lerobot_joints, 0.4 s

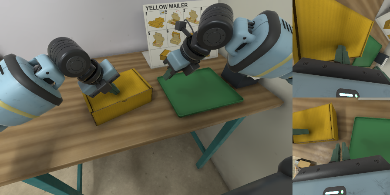R joints 108 52 -64 113 75 -83 38, 559 -209 962, 42 24 -87, 36 -93 -8, 7. L joints 104 16 -66 89 67 -79 81, 595 -24 910, 29 -40 -87, 18 -87 46, 0. Torso joints 354. Base. Head -17 46. Camera 209 -23 1256, 66 -20 -72, -29 -96 0
{"right_j1.pos": 108.4, "right_j2.pos": 51.6, "right_j3.pos": -63.7, "right_j4.pos": 113.3, "right_j5.pos": 74.9, "right_j6.pos": -82.8, "right_j7.pos": 38.2, "right_grip.pos": 7, "left_j1.pos": 104.3, "left_j2.pos": 16.3, "left_j3.pos": -66.1, "left_j4.pos": 88.9, "left_j5.pos": 66.6, "left_j6.pos": -78.9, "left_j7.pos": 80.6, "left_grip.pos": 0, "t1.pos": 353.9, "forward.pos": 0.0, "left.pos": 0.0, "turn_left.pos": 0.0, "pan.pos": -16.9, "tilt.pos": 46.0}

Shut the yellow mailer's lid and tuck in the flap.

{"right_j1.pos": 107.4, "right_j2.pos": 64.9, "right_j3.pos": -66.8, "right_j4.pos": 128.7, "right_j5.pos": 56.4, "right_j6.pos": -83.5, "right_j7.pos": 27.0, "right_grip.pos": 13, "left_j1.pos": 105.4, "left_j2.pos": 16.4, "left_j3.pos": -65.3, "left_j4.pos": 89.0, "left_j5.pos": 67.8, "left_j6.pos": -80.4, "left_j7.pos": 80.5, "left_grip.pos": 5, "t1.pos": 353.8, "forward.pos": -0.1, "left.pos": 0.1, "turn_left.pos": 0.0, "pan.pos": -16.8, "tilt.pos": 46.0}
